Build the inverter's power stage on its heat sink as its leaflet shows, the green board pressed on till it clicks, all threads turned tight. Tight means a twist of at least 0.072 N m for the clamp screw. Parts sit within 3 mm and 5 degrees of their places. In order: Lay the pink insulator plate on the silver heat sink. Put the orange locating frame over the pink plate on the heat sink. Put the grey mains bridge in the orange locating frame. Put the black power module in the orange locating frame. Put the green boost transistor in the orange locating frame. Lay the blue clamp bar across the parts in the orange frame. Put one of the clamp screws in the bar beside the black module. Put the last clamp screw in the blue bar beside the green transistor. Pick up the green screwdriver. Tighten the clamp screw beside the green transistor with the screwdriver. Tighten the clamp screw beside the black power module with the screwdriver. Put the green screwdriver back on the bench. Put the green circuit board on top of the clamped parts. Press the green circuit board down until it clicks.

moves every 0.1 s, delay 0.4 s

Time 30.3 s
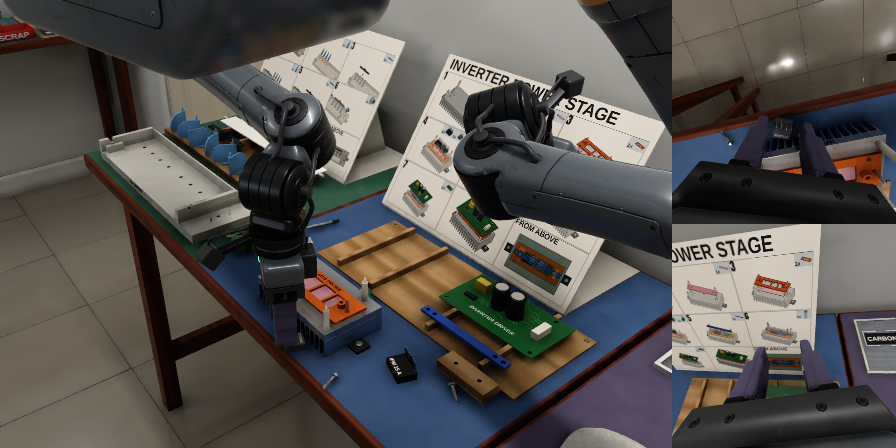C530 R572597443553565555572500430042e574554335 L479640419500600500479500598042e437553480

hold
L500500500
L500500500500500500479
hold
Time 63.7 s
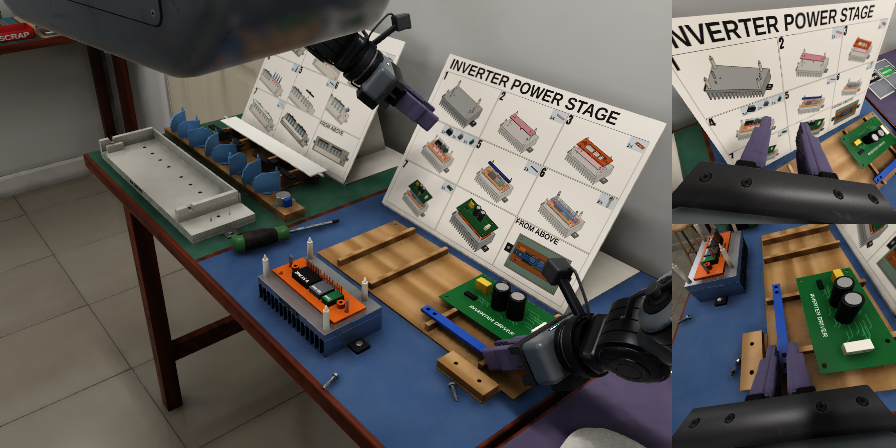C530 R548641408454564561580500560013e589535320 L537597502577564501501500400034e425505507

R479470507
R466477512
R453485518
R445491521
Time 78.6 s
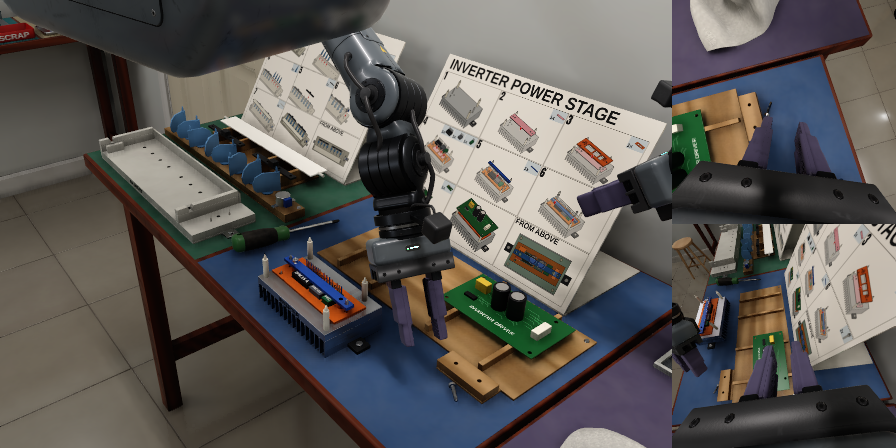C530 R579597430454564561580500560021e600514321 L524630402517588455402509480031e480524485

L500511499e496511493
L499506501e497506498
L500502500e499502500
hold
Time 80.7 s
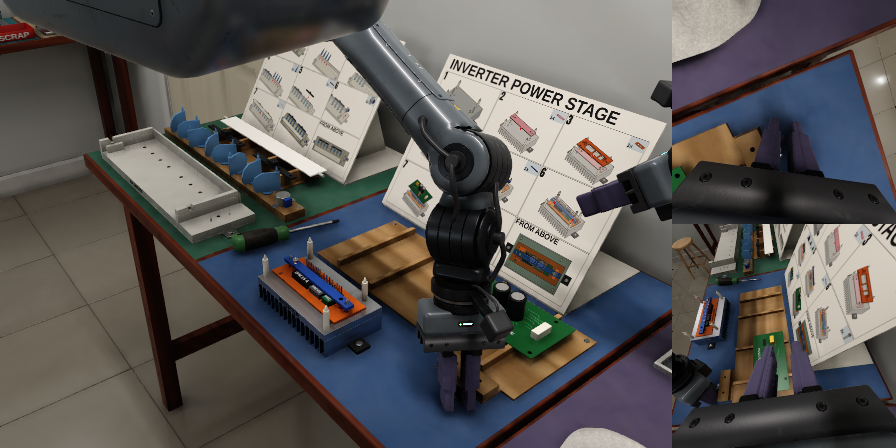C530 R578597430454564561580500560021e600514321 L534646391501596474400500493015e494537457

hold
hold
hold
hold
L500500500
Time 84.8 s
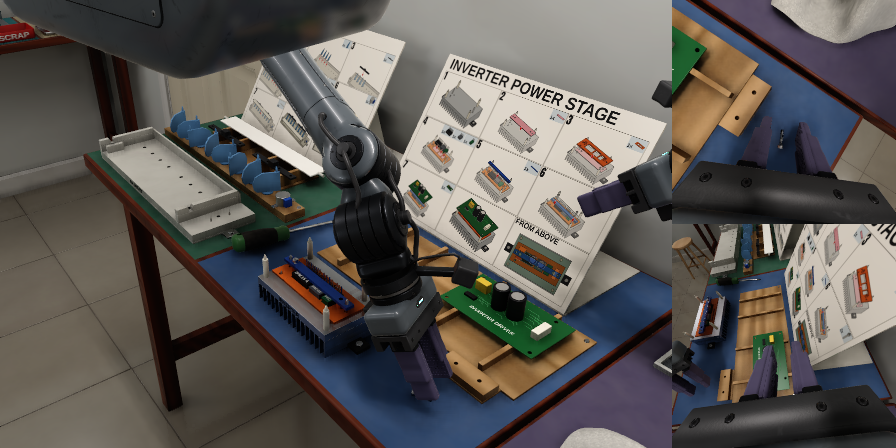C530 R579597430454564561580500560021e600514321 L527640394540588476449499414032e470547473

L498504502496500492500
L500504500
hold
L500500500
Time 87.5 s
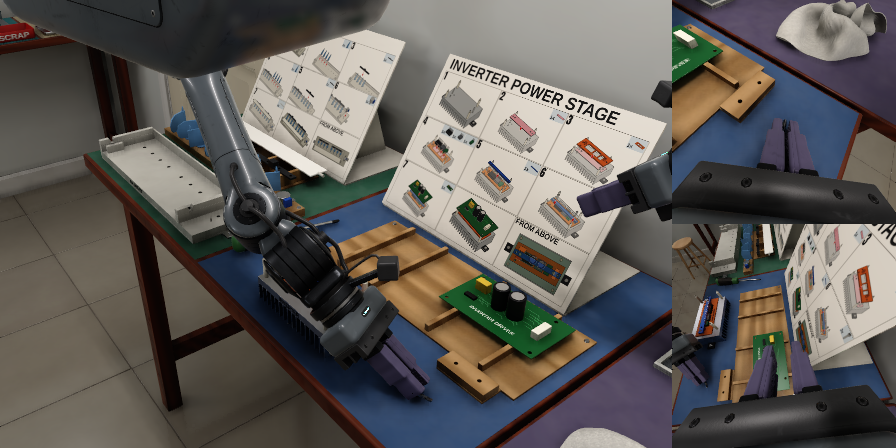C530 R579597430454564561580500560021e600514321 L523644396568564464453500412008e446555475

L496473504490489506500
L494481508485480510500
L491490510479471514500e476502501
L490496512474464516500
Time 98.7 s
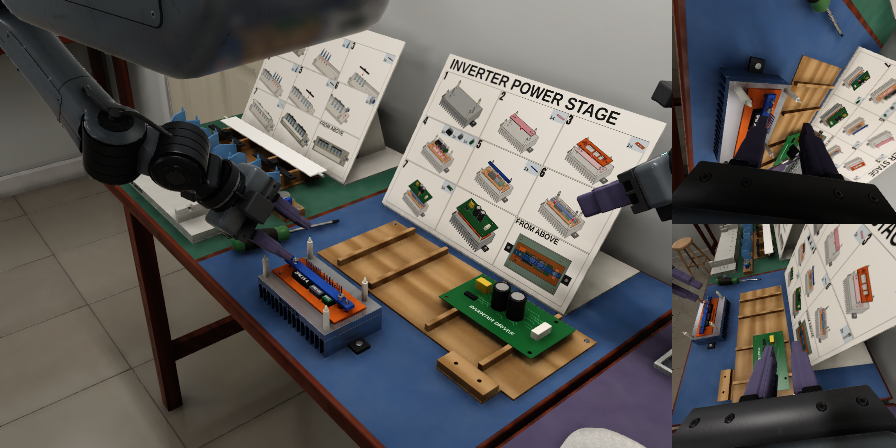C530 R579597430454564561580500560021e600514321 L482622450563573528555433550047e384540472

L480499531539528510500
L480499530540527510500e499489507
L480499530540525510500
L483502527536521510500
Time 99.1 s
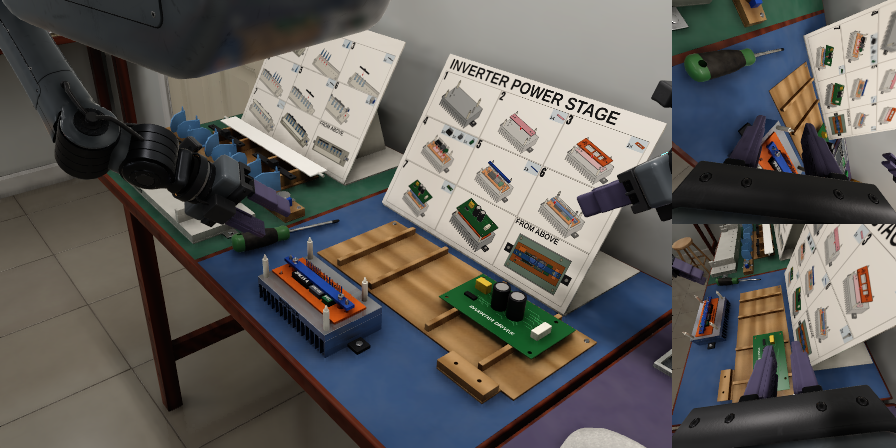C530 R579597430454564561580500560021e600514321 L473621464570562534571433478048e380531476

L486507521529517509500
L491514513519511505500
L496521507510505502500
L499525502504501501500
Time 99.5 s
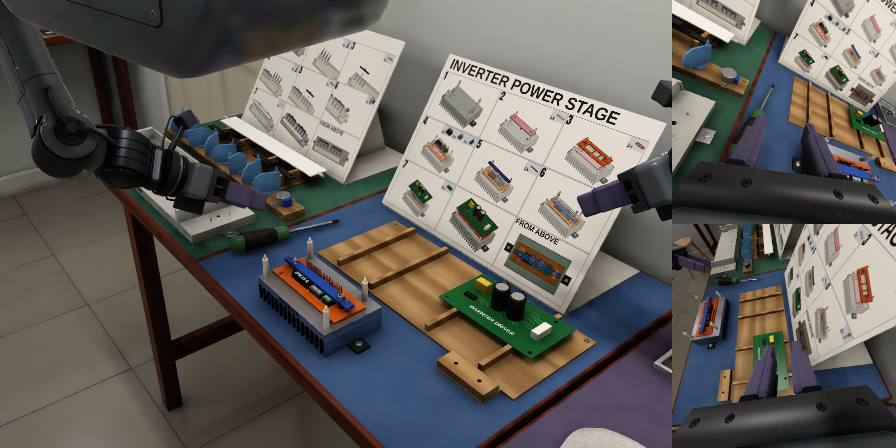C530 R579597430454564561580500560021e600514321 L464621477576551539557474422048e379525479

L500523500
L500518500
L500512500
L500506500
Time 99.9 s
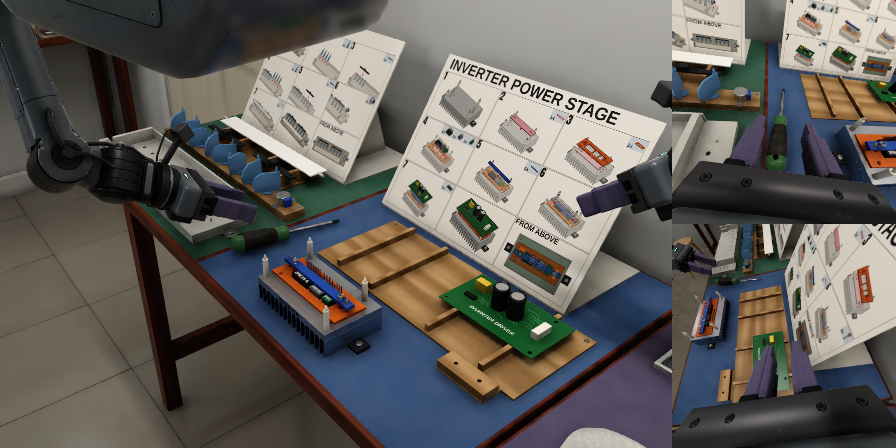C530 R579597430454564561580500560021e600514321 L461628483579546540546499411048e380529478

hold
hold
L499505500
L499511500
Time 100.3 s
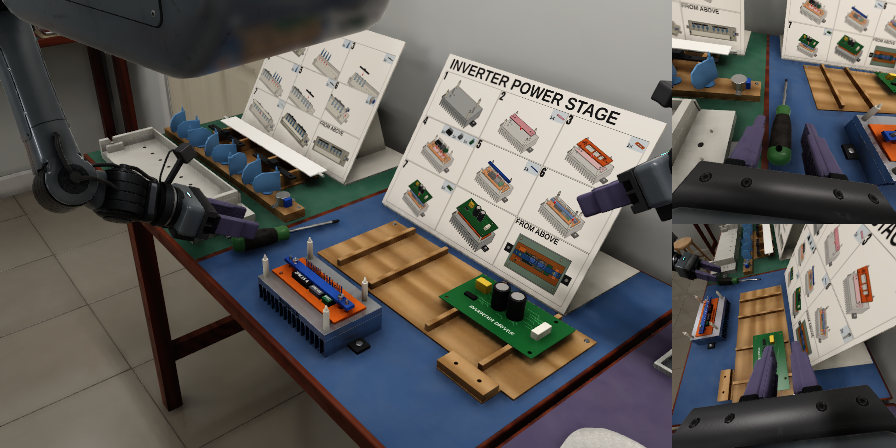C530 R579597430454564561580500560021e600514321 L461635483579546541546500411048e383535475

L499515499500500501500
L499516499
L500512499
L500508499
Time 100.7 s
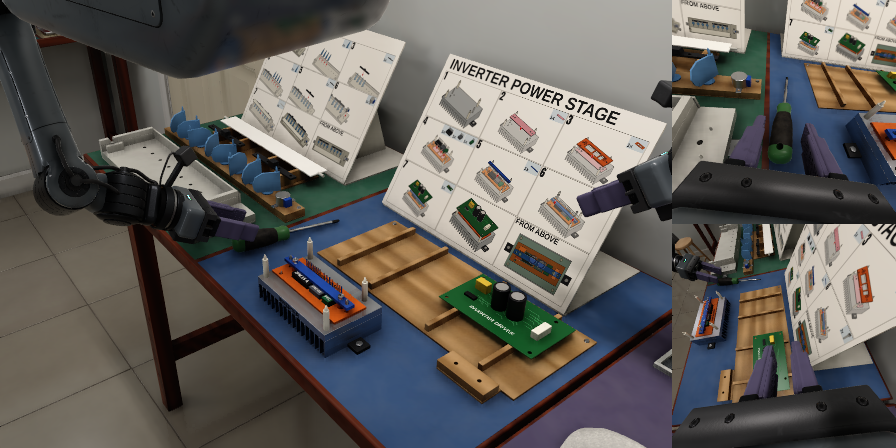C530 R579597430454564561580500560021e600514321 L461637483579546541546500411048e383536474

hold
L500501501
L500500501500499500460
L500500500500499500460
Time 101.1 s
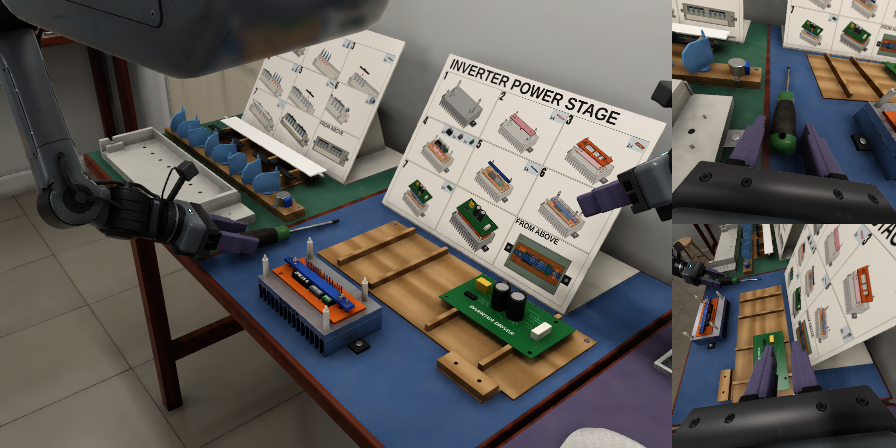C530 R579597430454564561580500560021e600514321 L461642482578547541546500411048e385541472

L500500499500500500460
hold
L500500501500500500460
L500500501500500500467
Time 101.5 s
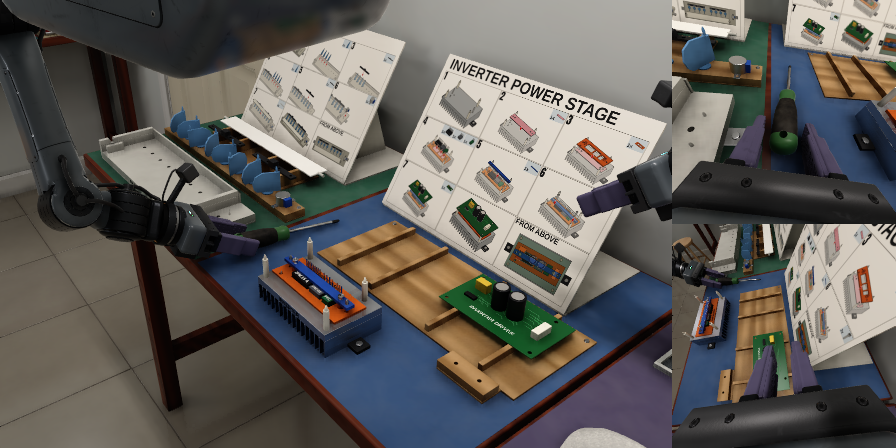C530 R579597430454564561580500560021e600514321 L460643482578547541547500412048e386542471

hold
hold
hold
hold
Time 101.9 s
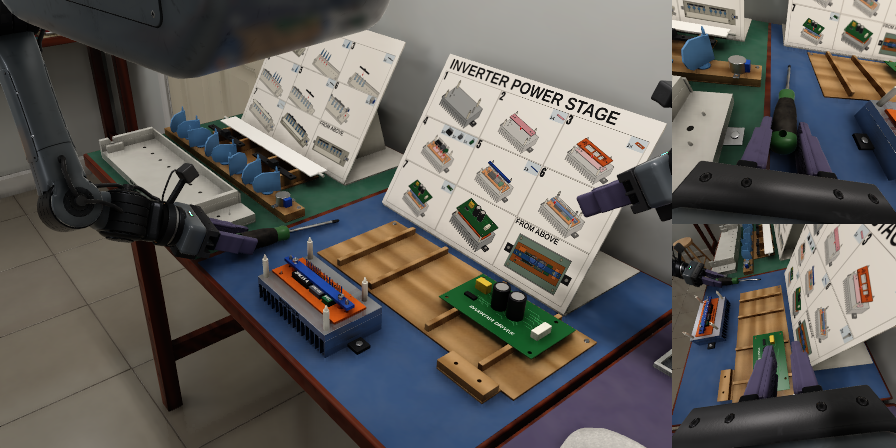C530 R579597430454564561580500560021e600514321 L460643482578547541547500412032e386542471

R500499500 L500498500
R500494500e501492502 L500494500e502495502
R500488500e501485502 L501488500e502489501
R501483500e500482501 L501483500e501483500
R500479500e500480500 L500479499e499479500
R500474500e500477499 L499474500e498475502
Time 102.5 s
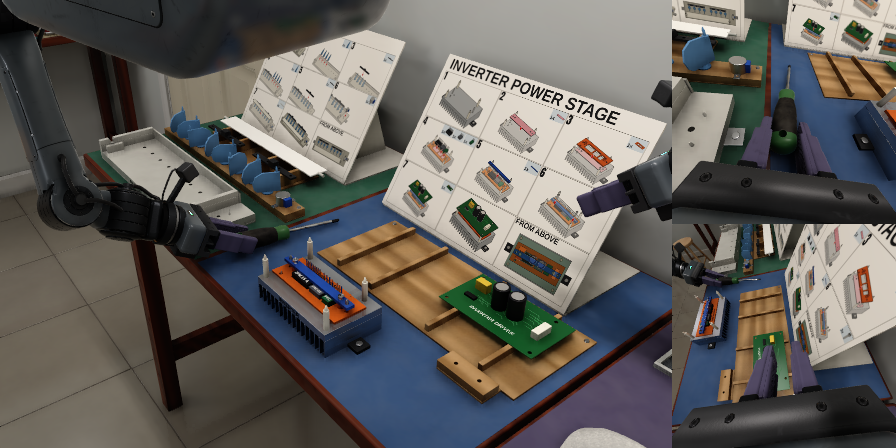C530 R578597429454564561580500560021e600514321 L460643482578547541547500412032e386541471

R500475500e500477499 L500474501e498476502
R500479500e500479500 L500478501e499479501
R499482500e500481501 L500482499e500482499
R500481500e500481501 L500481499e500481499
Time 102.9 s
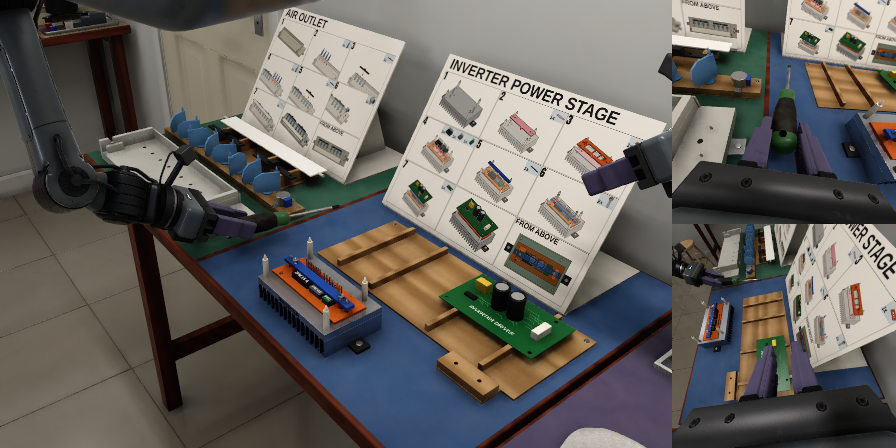C530 R579588430454564561580500560021e600506321 L461634482578547541547500412032e386534472

R500480500e500481500 L500480500e500480500
R500481500e500481500 L500481501e500481500
R500482500e500482501 L500482500e501482499
R500480500e500480501 L500480500e500480500
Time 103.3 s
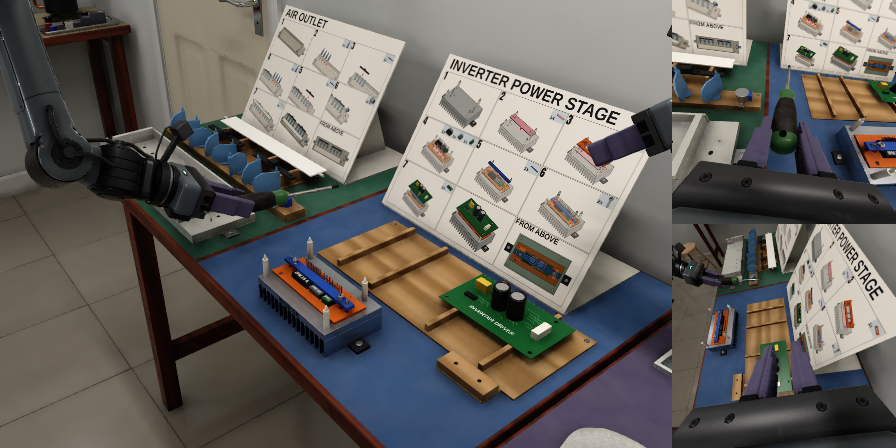C530 R579579430454564561580500560021e600497321 L460625482578547541547500412032e385524473

R500480500e500480500 L500479500e500480500
R500481500e500481501 L500480500e500481500
R500481500e500481501 L500481500e500481500
R500481500e500481501 L501481500e500481499
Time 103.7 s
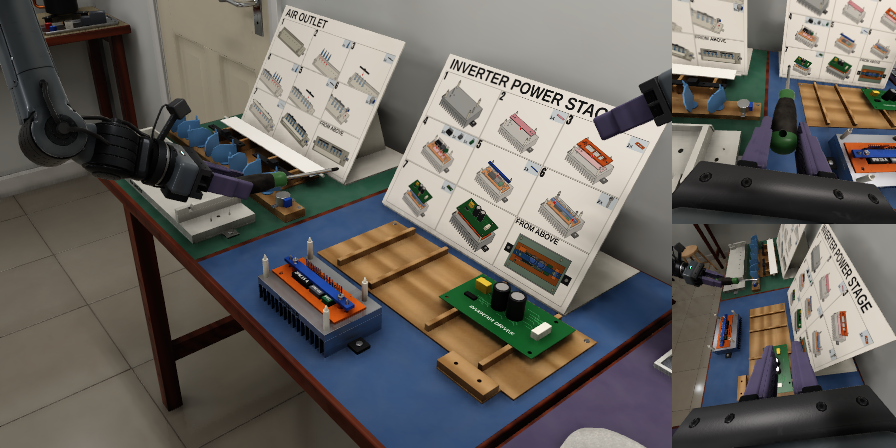C530 R579570430454564561580500560021e600488321 L460616482578547541547500412032e385516472

R500480500e500480500 L500480500e500480499
R500482500e500481501 L500482500e501481499
R500486500e500483502 L500486500e503484498
R500492500e500489502 L500491500e503491498
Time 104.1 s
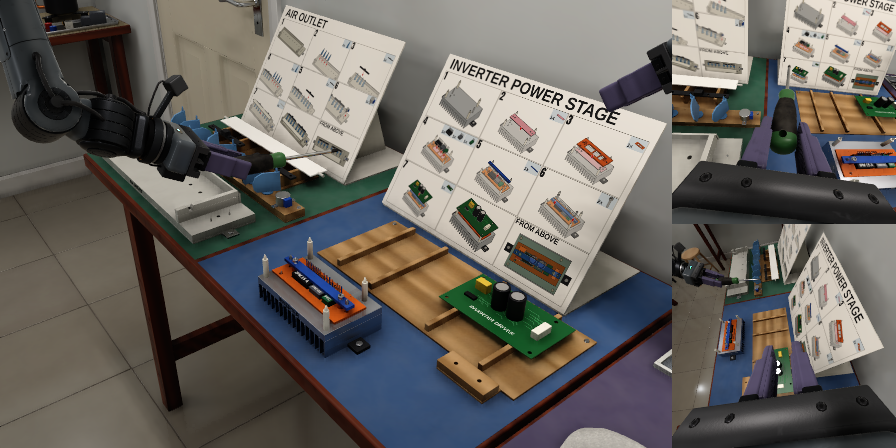C530 R579561430454564561580500560021e600480321 L460607482578547541547500412032e385507473

R500497500 Le501497499
hold
hold
hold
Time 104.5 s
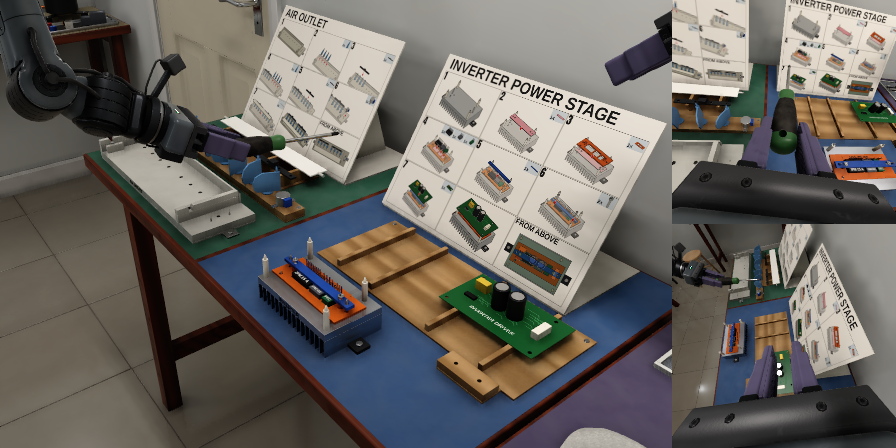C530 R579554430454564561580500560021e600471321 L461600482578547541547500412032e386499472

hold
L503498496494497498500
L507497491487493496500
L512495484477487494500
L517493477469481492500
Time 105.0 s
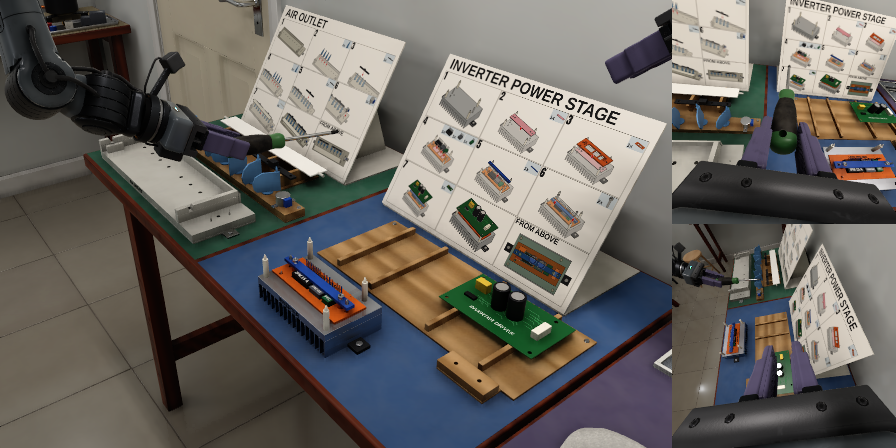C530 R579554430454564561580500560021e600470321 L460600482578547541547500412032e386498472

L520491473464477491500
L521490471462475490500
L521490471463473490500
L521491470463471491500
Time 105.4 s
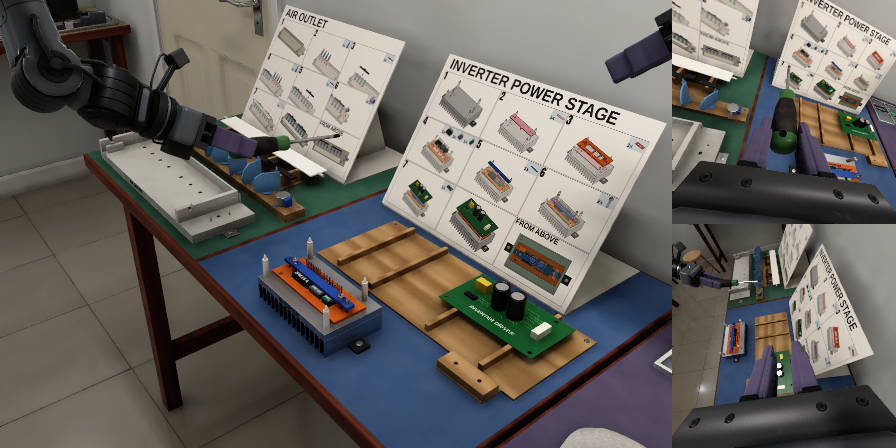C530 R579553430454564561580500560021e600470321 L464598477575553540559474423032e385497472

L521490470464469492500
L521490470465468493500
L521490470466467493500e506512492
L521490470467466494500
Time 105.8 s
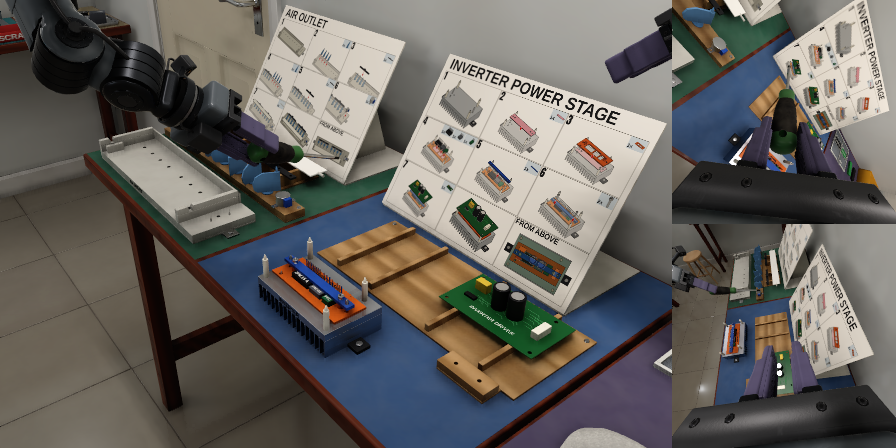C530 R579553430454564561580500560021e600470321 L473594464568565535573435478032e384496472

L521490471468464495500
L520491470469463495500
L520490470471462496500
L520490471472462498500
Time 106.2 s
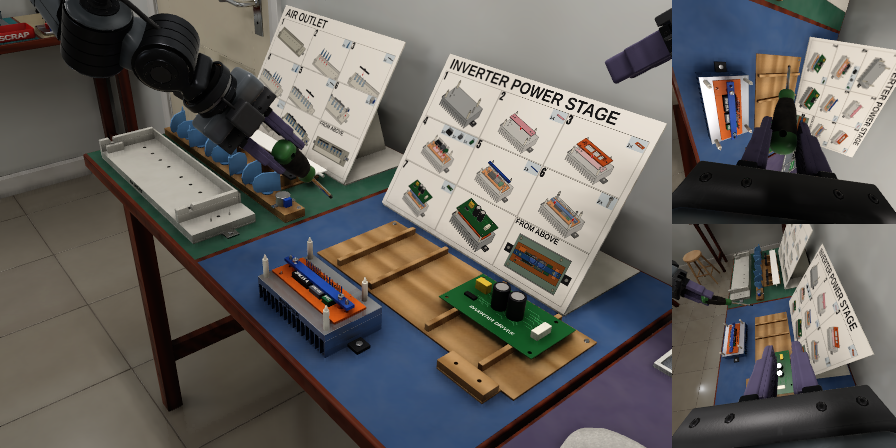C530 R579554430454564561580500560021e600470321 L483590451559576529559436549032e385500468

L520492472474463498500
L517494475478465499500
L512499481484473500500
L509503488490482500500
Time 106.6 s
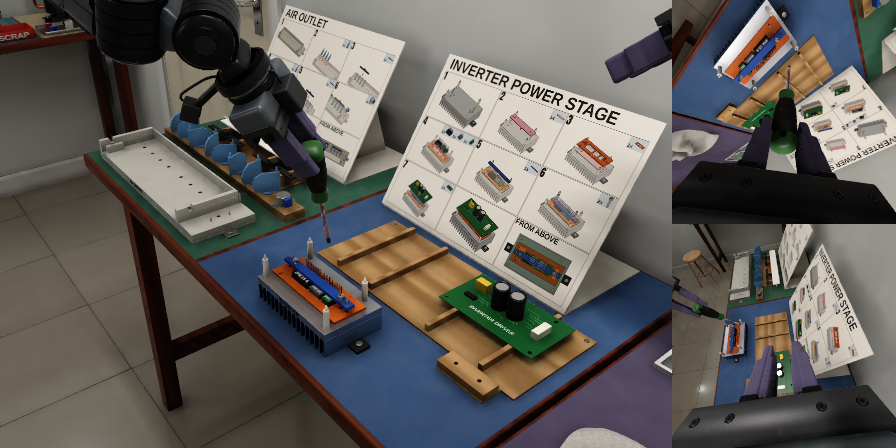C530 R579553430454564561580500560021e600470321 L491586437548585522513468594032e388509459

L504505495495492500500
L501505498
L500503500500500500500
L500501500
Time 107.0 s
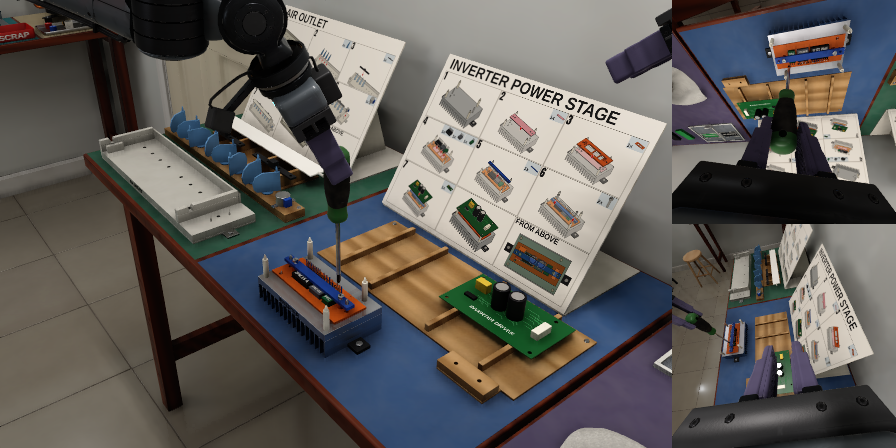C530 R579553429454564561580500560021e600470321 L498584427540590516467497594032e394518444

hold
hold
L500501500
L500502500501500500500
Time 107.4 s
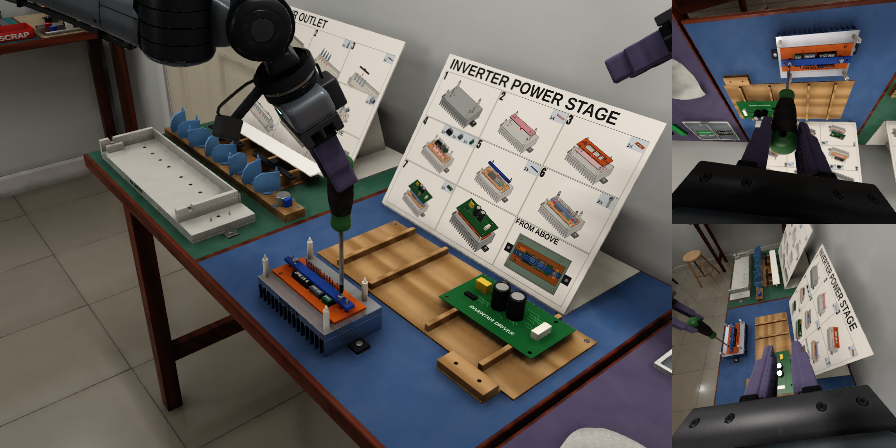C530 R579553430454564561580500560021e600470321 L499586426539591516463500593032e395519440

L500502500
L500502500
hold
L500501500
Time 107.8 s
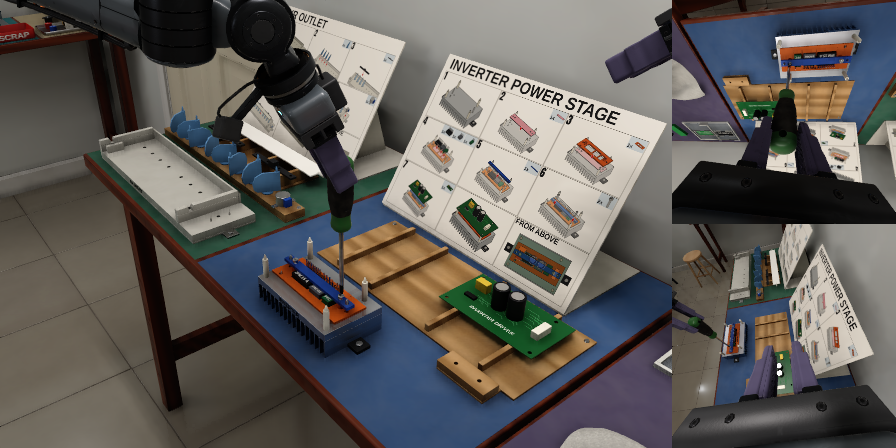C530 R579553430454564561580500560021e600470321 L499586427539591516463499593032e395519440

hold
hold
L500501501500500500507
L500503501500500501500
L500503500498500508500
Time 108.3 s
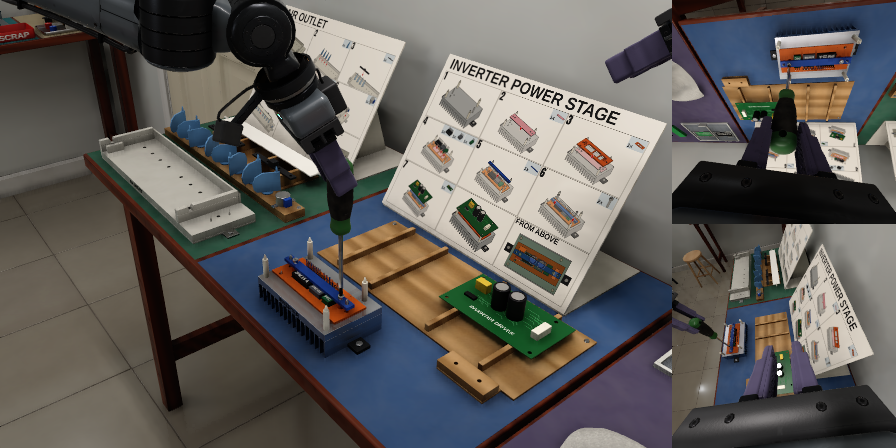C530 R579553430454564561580500560021e600470321 L499587426539591516463499593032e395520440

L499503500495500515500
L499503500493500518500
L498503499492500518500
L498503498492500518500
L498502497492500517500
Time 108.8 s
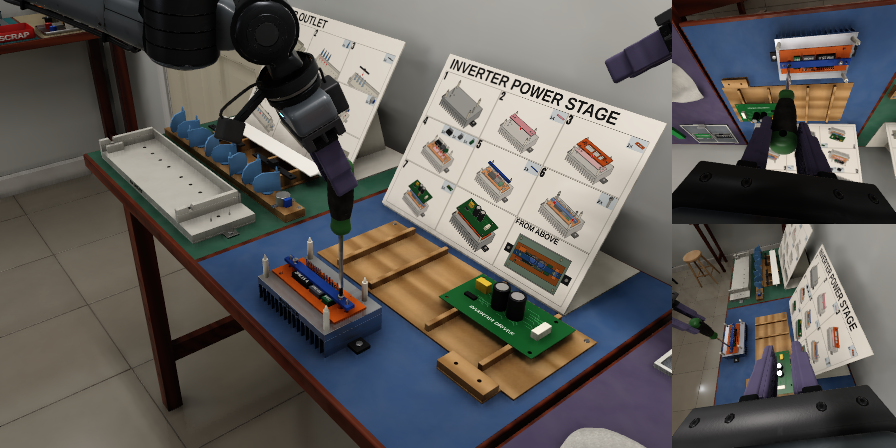C530 R579553430454564561580500560021e600470321 L499587427535593515463499593033e397520440

L499502498495500511500
L499502498497500505500
hold
hold
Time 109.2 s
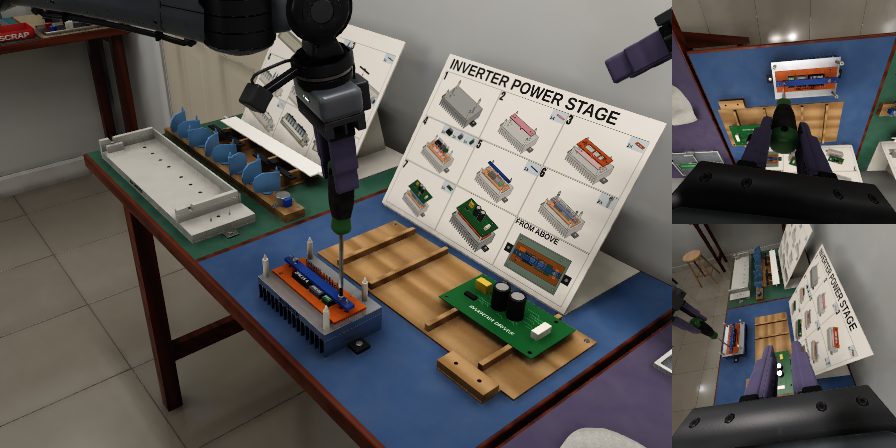C530 R579553430454564561580500560021e600470321 L499587427513599507463498593033e405525432

L499502499500523500490
L499502499501547499500
L499502500501555499500
L500501501501556500500
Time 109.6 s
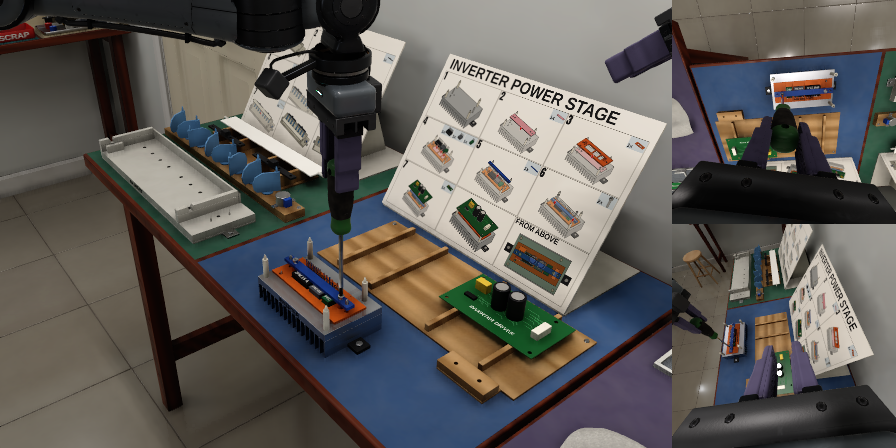C530 R579553430454564561580500560021e600470321 L499588427499600502463498593032e410527430

R500500500 L500501501501556500500
L500501501501557500500
L500501501500556500500
L501501501500556500500
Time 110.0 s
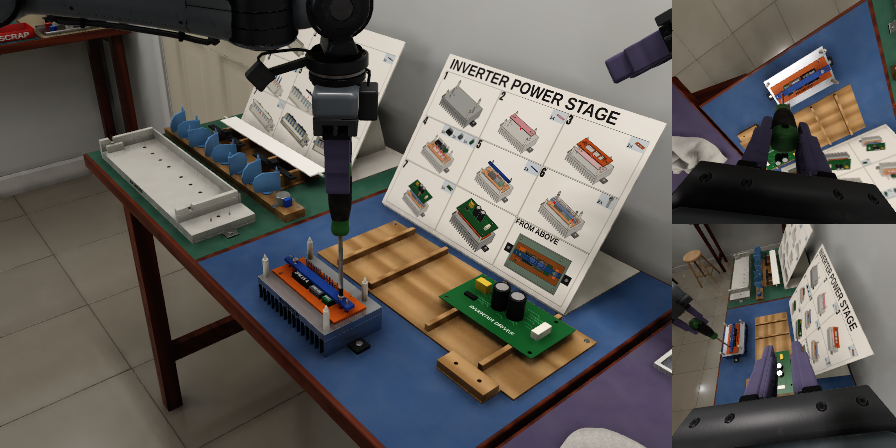C530 R579553430454564561580500560021e600470321 L498588427501600502518497598032e408526428

L501501501500556500500
L500501501501555500500
L500501501501555500500
L501501501500556500500
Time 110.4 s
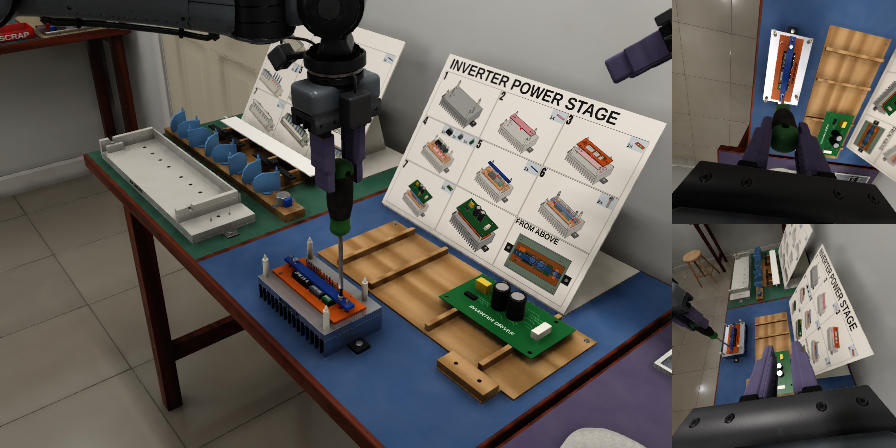C530 R579553430454564561580500560021e600470321 L498588427503600501586497551032e407526423

L501501500500556501500
L500502500501555500500
L500502500501555500500
L500502500501555501500
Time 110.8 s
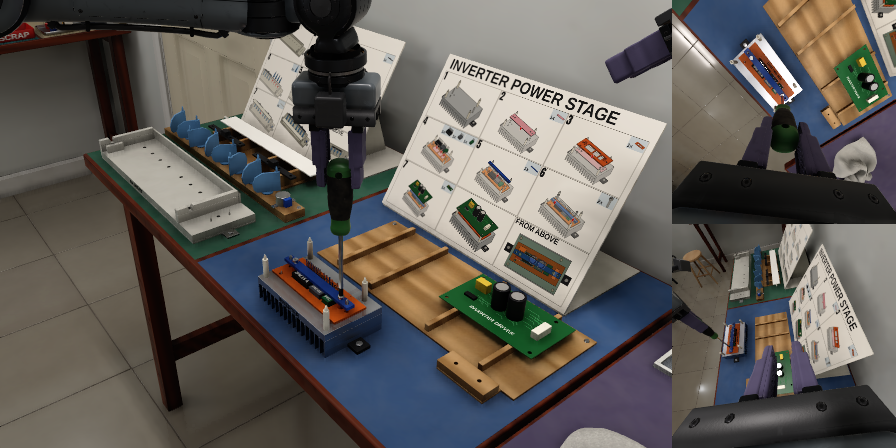C530 R579553430454564561580500560021e600470321 L499588427503600499595497469032e410527418

L500502500501556501500
L500502500501555500500e511501497
L500502501500553500500e505500501
L500501500501550500500
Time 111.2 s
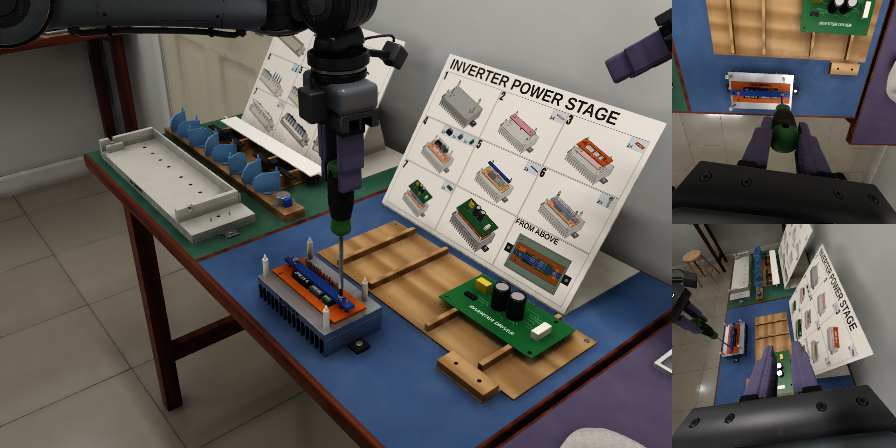C530 R579553430454564561580500560021e600470321 L499588427501600497539497408032e417528413

L500498500501533500500e513499491
L500494501
L501494501500483500500
L500497501500456500500e485500507
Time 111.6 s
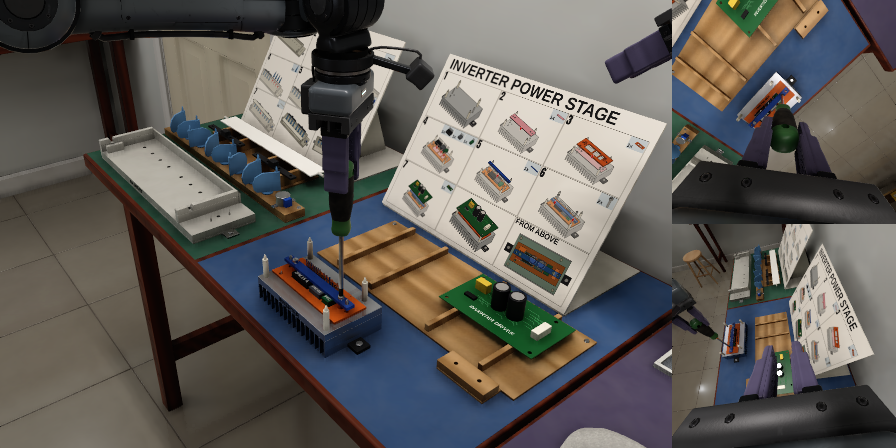C530 R579553430454564561580500560021e600470321 L499588426499600498458497410032e423528409

L500499501500444500500
L499500501500442500500
L500500501500442499500
L500500501500442499500
